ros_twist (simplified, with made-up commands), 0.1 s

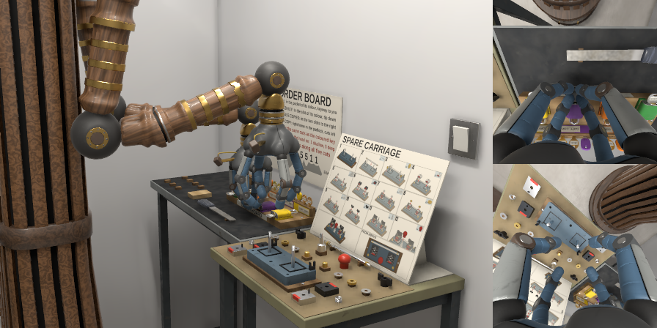R 374 -304 184, 0 0 -100, 10 100 0, 78, tips 0 -49 179, 49 0 179, 0 48 179, -48 0 179. L 522 65 51, 2 -1 -100, -71 71 -2, 10, tips 0 15 179, 17 1 180, 0 -15 180, -16 1 180. Base. Camera -354 -1538 598, 46 86 -23, 88 -47 0

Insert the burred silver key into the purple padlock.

right_twist: {linear: {x: 0.000, y: 0.000, z: 0.000}, angular: {x: 0.00, y: 0.00, z: 0.00}}
right_gripper: {position: 0.078}
right_thumb: {thumb_x: 0.000, thumb_y: 0.000, thumb_z: 0.000}
right_index: {index_x: 0.000, index_y: 0.000, index_z: 0.000}
right_middle: {middle_x: 0.000, middle_y: 0.000, middle_z: 0.000}
right_ring: {ring_x: 0.000, ring_y: 0.000, ring_z: 0.000}
left_twist: {linear: {x: 0.010, y: -0.004, z: -0.002}, angular: {x: 0.00, y: 0.00, z: 0.00}}
left_gripper: {position: 0.000}
left_thumb: {thumb_x: 0.000, thumb_y: 0.000, thumb_z: 0.000}
left_index: {index_x: 0.000, index_y: 0.000, index_z: 0.000}
left_middle: {middle_x: 0.000, middle_y: 0.000, middle_z: 0.000}
left_ring: {ring_x: 0.000, ring_y: 0.000, ring_z: 0.000}
cmd_vel: {linear: {x: 0.000, y: 0.000}, angular: {z: 0.00}}
